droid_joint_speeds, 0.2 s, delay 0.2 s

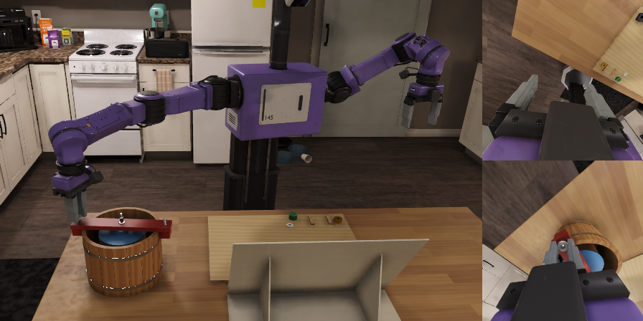R joints 93 68 87 27 55 112 -125, 441 -708 1063, 1 -1 -100, -73 68 -1, 21. L joints 151 48 45 96 -17 -115 71, 481 329 1222, 0 0 -100, 0 -100 0, 94. Torso joints 815. Base. Camera 1543 -709 1695, -84 35 -41, 37 93 3

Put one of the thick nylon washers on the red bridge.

[-0.01, -0.05, -0.01, -0.11, 0.02, -0.01, -0.05, 0.84, -0.01, -0.02, 0.00, -0.01, 0.00, 0.00, 0.00, 0.00, 0.000, 0.000, 0.000, 0.00]
